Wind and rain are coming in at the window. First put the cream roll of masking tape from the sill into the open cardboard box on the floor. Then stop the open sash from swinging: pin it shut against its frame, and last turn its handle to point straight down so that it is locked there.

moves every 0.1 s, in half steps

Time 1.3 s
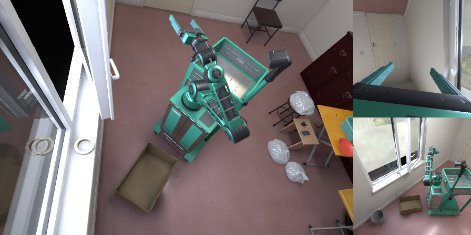C559 R540657480460507592410476463128e629703354

R502500503500500500460
R498500504497500500460
R491500507492500499460
R478504517483498501500
R467506523474496500460
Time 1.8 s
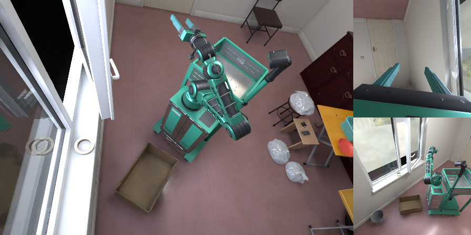C559 R536658482460515590411473465088e628698357

R455508527466496499467
R442510530456496499500
R435512530449494499500
R431514526443494499500
R431512516440494498500
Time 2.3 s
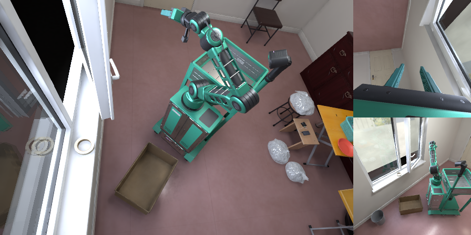C559 R519661489457554573411461477055e624669380

R433510501443494499500
R433508486444494500500
R434508467444496500500
R436508446446496502500
R438510424450498501500
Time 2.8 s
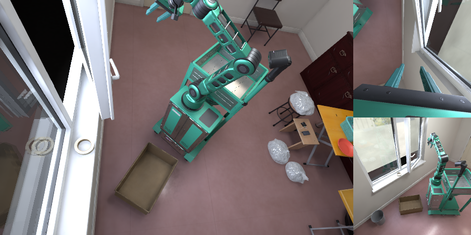C559 R502663482456581539411454494055e622647420

R447510402456500502500e473472592
R452512386457502503500e471482573
R466514377461504505500e480488559
R477518376465506504500
R487520369465508504500
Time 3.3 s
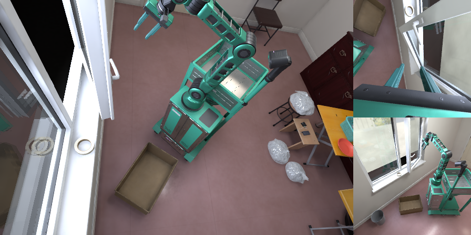C559 R490668448454589508413454517055e619642441

R494526371467512503500
R501534370467516503500
R506540371467518500500
R508548377468522497500
R509558381468524497500
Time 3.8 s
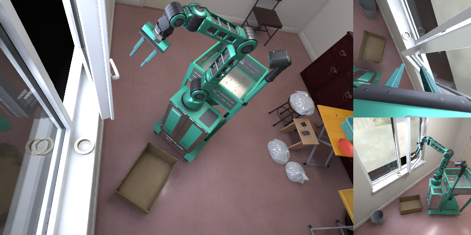C559 R490680412455588490419463545055e620642449

R509566384469528496500
R508570393471530492500
R503580396473532491500
R499586404473532491500
R493594412475534491500
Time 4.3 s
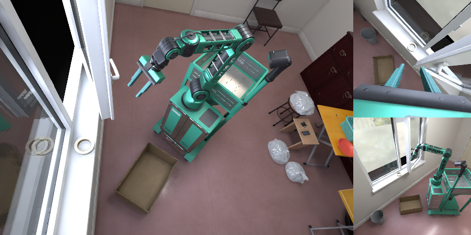C559 R490702384457588480435485574055e614641451

R484598421479536489500
R478604429481536489500
R468606439483534491500
R461608444484534492500
R453608456487534493500
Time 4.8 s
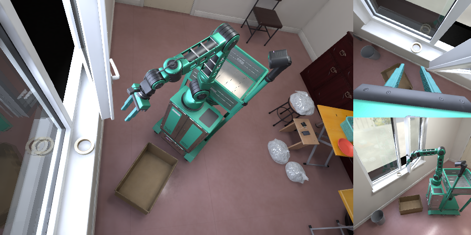C559 R482731365459589480463503593055e593641446

R445610462491532495500e350526457
R438608472493528498500
R428610480494528499500
R429604487497524502500
R422602494499520506500
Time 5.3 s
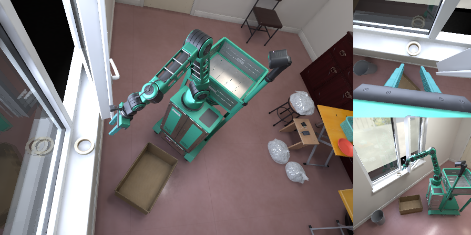C559 R464761358457589487488509599055e562648436

R420600501502518506500
R416598507505516509500
R419590513507514512500
R427576514507510512500
R437564513507506509500
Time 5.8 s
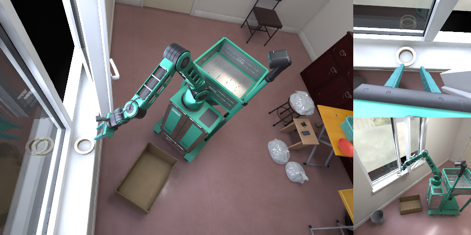C559 R443785359450586497500503600055e539663423

R453544514507504509500
R469528512
R483512508504502505500
hold
hold
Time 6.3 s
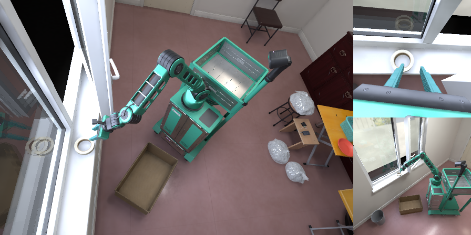C559 R437791361446584502502500600055e533669417

hold
hold
hold
hold
R502496506
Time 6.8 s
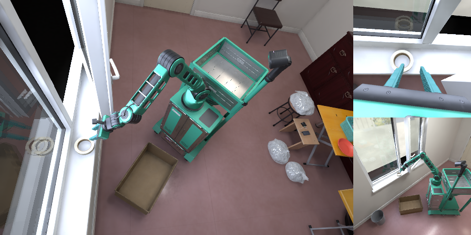C559 R437791361446584502502500600055e533669417

hold
hold
hold
R494506499
R484518499
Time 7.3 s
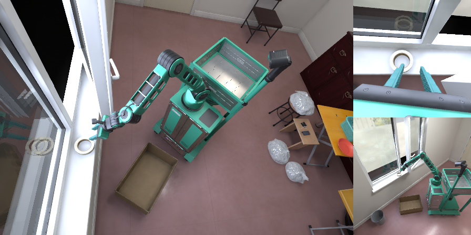C559 R436792361446584502502500600055e533669417

R472536499
R463548498498500501500e440564475
R462556497e440568475
R468552502
R479544499
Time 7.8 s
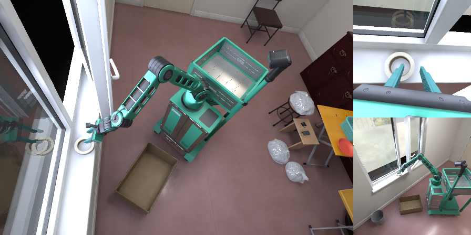C559 R427805360446584501503500600055e523679414

R486538501
R492524499
R496514501
R500504500
R501500502
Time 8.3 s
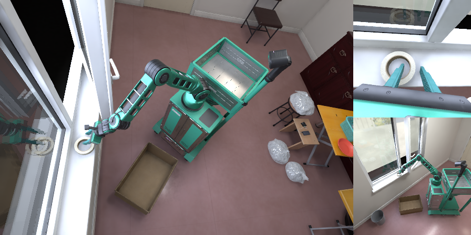C559 R425812360446584501502500600055e520684413

hold
hold
R501496502500498500460
R501496502500498500460
R501498502500500500460
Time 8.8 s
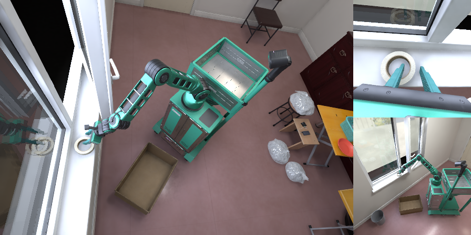C559 R425811360446584501502500600038e520684413

R501498502499502498460
R501498502499500498478
hold
hold
hold
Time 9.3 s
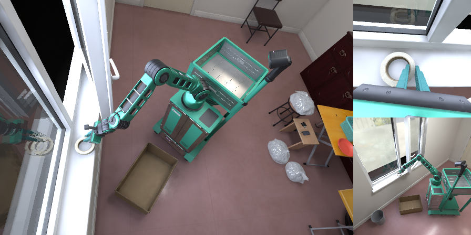C559 R425812360447584501502500600020e520684413

R506492501501500502500
R512484499502496503500
R522470493504490505500
R535456486506482505500
R552448475509474505500
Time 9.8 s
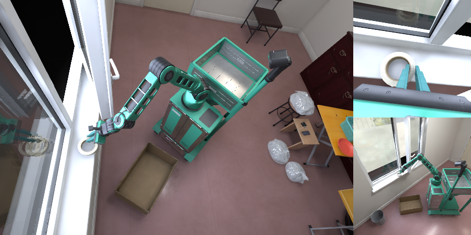C559 R429806358444583499494497600020e524679413

R570446466512468506500
R586454454513460507500
R594470442512452506500
R599498436511450501500e515496483
R604522432509450498500
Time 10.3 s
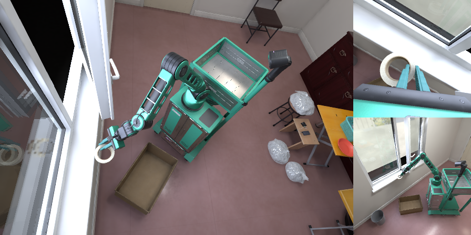C559 R452798345442581486457484589020e538668413

R603546430505452496500
R601560434504456495500
R599574441502458493500
R596580448499460493500
R597586455499462493500e451562462
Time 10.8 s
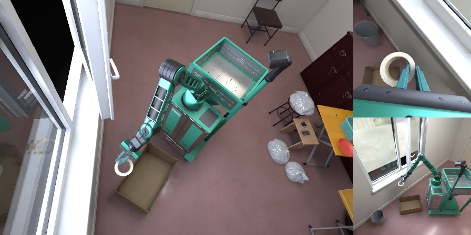C559 R482818326457584466422484560020e536672406

R596586461501464492500e448568459
R595588469501466492500e453572456
R596590476499466493500e458576452
R599594484501466494500e458582449
R597592491501468494500
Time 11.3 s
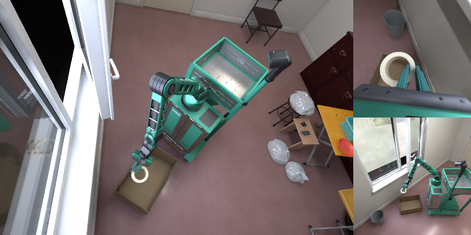C559 R508843319475587457406488532020e527686397

R602594497504466495500
R598590505503466498500
R594588513504466499500
R597594521507464499500
R596592529508462501500e483598452
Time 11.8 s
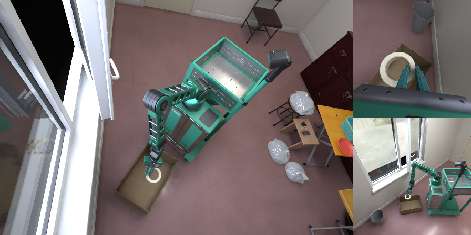C559 R534869321490589456401489499020e522706385

R594592536510460503500e489600453
R589590543511458504500e496596452
R582586547513454507500e506592452
R572582550515450509500
R562574548515448506500
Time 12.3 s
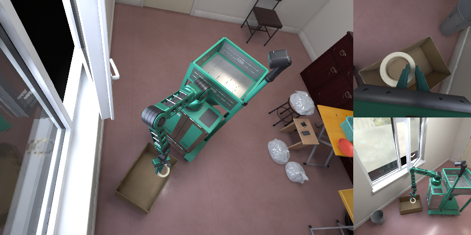C559 R556894333502594465411485456020e523727372

R550564542515448506500
R539554538515450506500
R525542529514456505500
R518530519511464504500
R509516511508474504500
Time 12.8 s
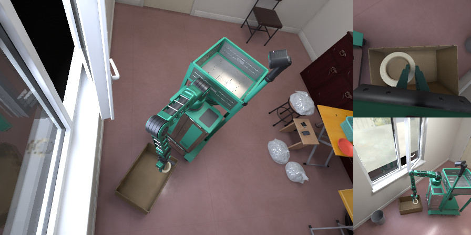C559 R564906341509597479437489423020e530737364

R505508506506482501500
R502504503503490500500
hold
hold
hold
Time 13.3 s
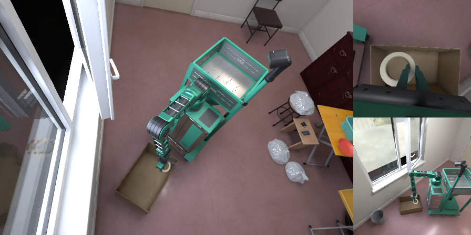C559 R564908341510598481442490419020e532738362

hold
hold
R500498500
hold
hold
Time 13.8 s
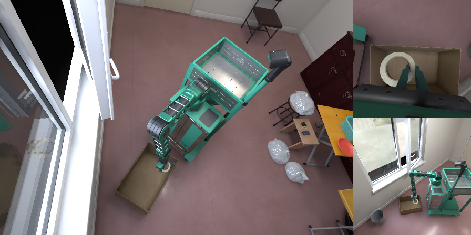C559 R564908341510598481442490419020e532738362

hold
R500512503500498500500
R497530502500496500500
R494556505500494500500e486572501
R491578507499492498500
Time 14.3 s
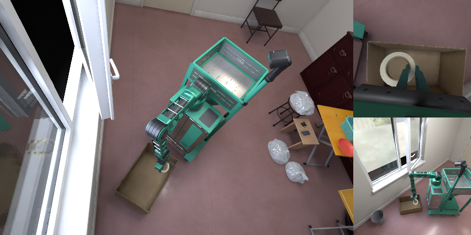C559 R563915342510598482445490417020e531745362

R487602510500492497500
R486616508500490497500
R487620510499490498500
R489620509497492500500e508634519
R494622505497494500500e516638523
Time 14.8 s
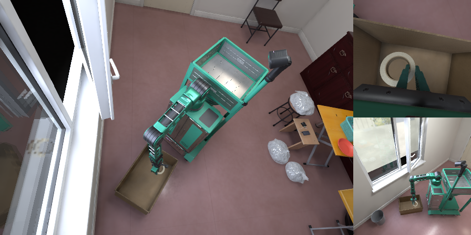C559 R560946344514597483452491413020e530775364

R495620504e527636525
R497616502e534632527
R498604501e537622532
R501588502e539606531
R501568502e535588529
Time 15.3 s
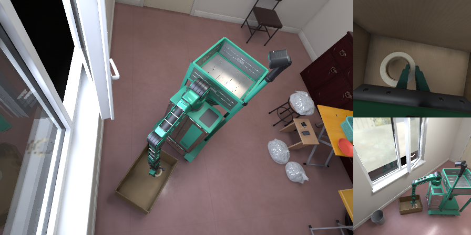C559 R559979344515597483453491412020e538805371

R501548502
R500528500
R500516500
R500510500500500500500
hold
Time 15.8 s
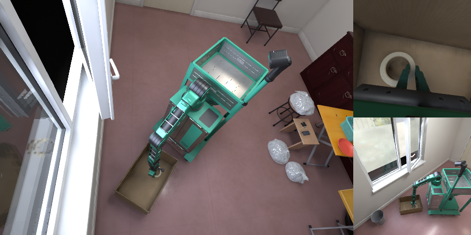C559 R559986344515597482453491412020e542814374

hold
hold
hold
R501498502500500500531
hold
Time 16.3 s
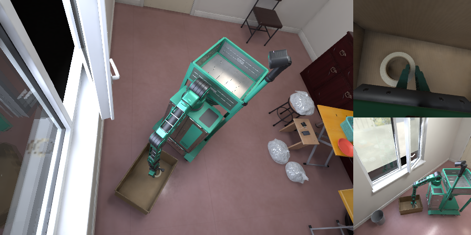C559 R559986344514597482453491412020e542815375

hold
R500496500
hold
hold
R500488500
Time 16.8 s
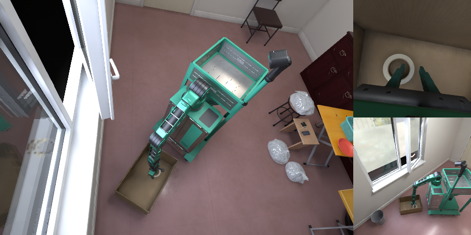C559 R559986344515597482453491412051e542815375

R500474500
R500448500
R500418500e471438479
R500392500e463412475
R501372502e464392473
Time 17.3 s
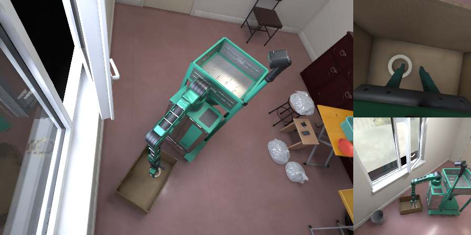C559 R559966344514597482453490412051e535798369

R501364502e470384475
R500360500e475380481
R501368502e480388488
R501384502e488402494
R501406502e492424499
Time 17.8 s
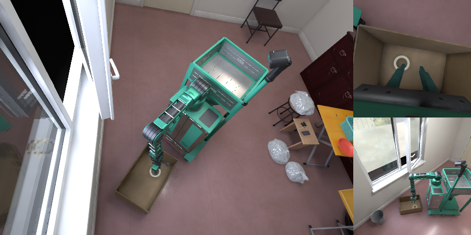C559 R559931344514597482453490412051e528763364

R501438502e496456501
R500466500e498482501
R502486499
hold
R501498502
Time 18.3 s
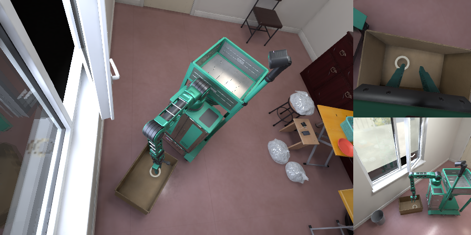C559 R559925344514597482453491412051e527755364

hold
R496492501500500500510
R490480500500502503500
R480462503496504505500
R466440506495508506500
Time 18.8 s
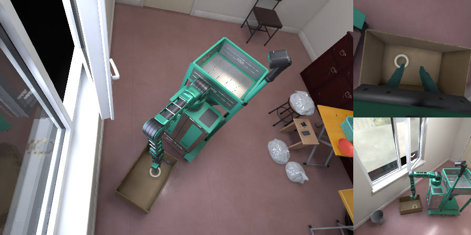C559 R555919345512597481451489413061e527750365

R453418508495510509500
R445400510495512509500e482416529
R441390513495512509500e481408538
R438382515493512511500
R441382518495512509500
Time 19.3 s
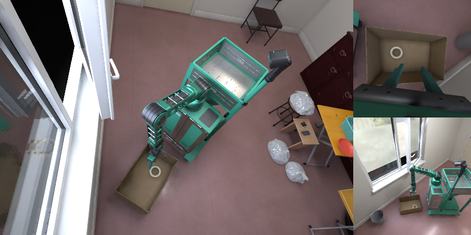C559 R541894347501597475444480420061e523723374

R442382520496512508500
R443382521496512508500
R443380524495512506500
R445382527496510505500
R446382529498510507500
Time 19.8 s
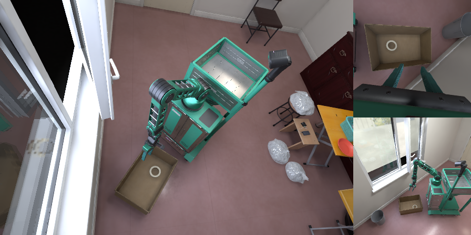C559 R524859354491595471437472428061e528692390

R449380532498510507500
R449382535498510507500
R449380539499510508500
R453382541499512508500e551428569
R457382543499512508500
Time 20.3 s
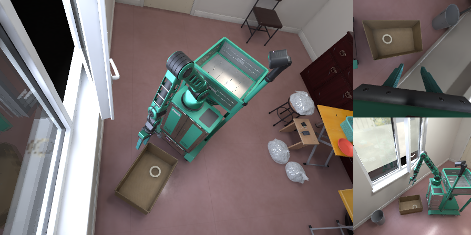C559 R511827364481594471432466435061e543664412

R458380547501510507500
R462384549501510507500
R465384553499510508500
R469380555497510510500
R473380556497510510500
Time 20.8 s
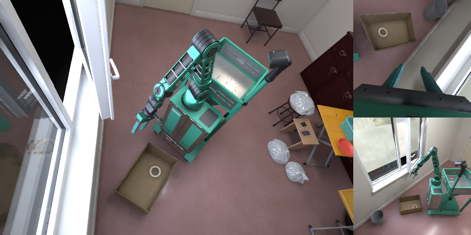C559 R501795378471591472429459442061e569646434

R476384557499512511500
R478382563499512511500
R485386562499512511500
R487384565497512512500
R490382566497512515500
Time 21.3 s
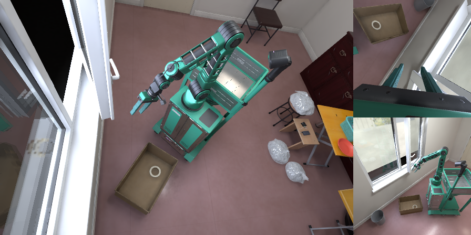C559 R496763395458587473428450451061e600640452

R493384569497514515500
R494382571495514516500
R494384571495514519500
R492384572494516522500
R489386574493516523500e560516512
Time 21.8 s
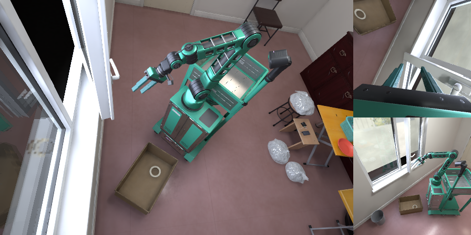C559 R495735411441577476432437463061e629645465

R478388573494518525500
R463390569495520529500
R441400561495518532500
R422416550496518534500
R409438533497516532500
